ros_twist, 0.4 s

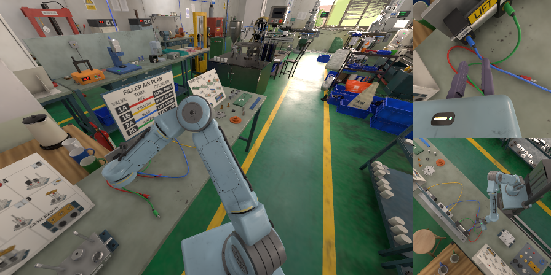R 511 381 119, 74 15 -65, 19 -98 0, 26. Camera 20 159 640, 71 -23 -66, -31 -95 0

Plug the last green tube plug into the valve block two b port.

twist: {linear: {x: -0.079, y: -0.022, z: -0.004}, angular: {x: 0.03, y: 0.11, z: -1.09}}
gripper: {position: 0.026}
